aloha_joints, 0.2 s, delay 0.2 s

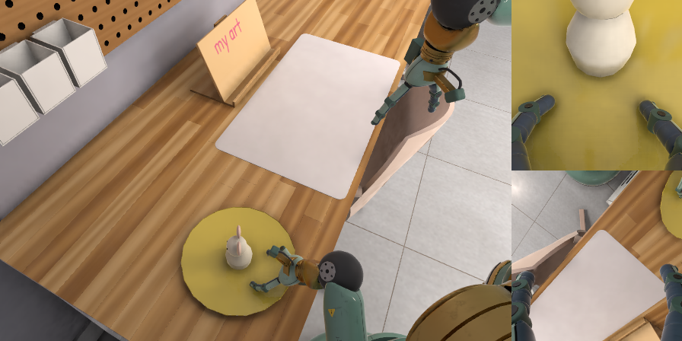R joints 110 20 -85 102 105 -96 -7, 357 7 287, 0 0 -100, 0 100 0, 83, tips 0 -50 96, 0 49 97. L joints -17 13 -12 128 -33 -81 152, 292 240 13, 50 51 -70, 71 -70 -1, 58, tips 0 35 96, 0 -34 97. Torso joints 334. Camera 73 347 627, 57 -21 -79, -31 -95 3
[-0.304, 0.231, -0.203, 2.240, -0.574, -1.413, 2.647, 0.70, 0.000, 0.035, 0.096, 0.000, -0.034, 0.097, 1.917, 0.352, -1.492, 1.778, 1.834, -1.682, -0.121, 1.00, 0.000, -0.050, 0.096, 0.000, 0.049, 0.097, 0.334]

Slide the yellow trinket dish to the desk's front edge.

[-0.361, 0.173, -0.291, 2.265, -0.686, -1.421, 2.685, 0.73, 0.000, 0.037, 0.097, 0.000, -0.035, 0.097, 1.916, 0.352, -1.492, 1.778, 1.833, -1.682, -0.122, 1.00, 0.000, -0.049, 0.096, 0.000, 0.049, 0.097, 0.335]
